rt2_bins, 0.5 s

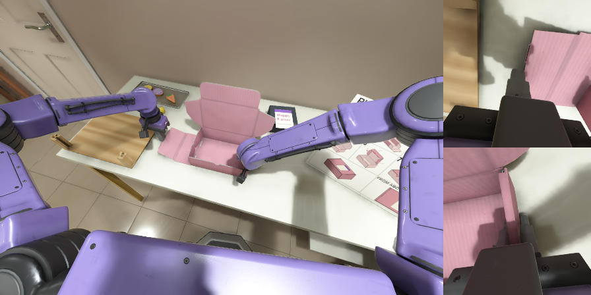R 480 -64 24, 48 -7 -87, -14 -99 1, 13. L 518 322 44, 0 1 -100, -14 -99 -1, 0. Base. Head 7 56. Camera 119 10 618, 55 7 -83, 12 -99 0

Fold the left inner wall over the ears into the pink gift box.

0 128 128 128 128 128 128 237 122 87 150 128 128 128 255 128 128 128 128 128
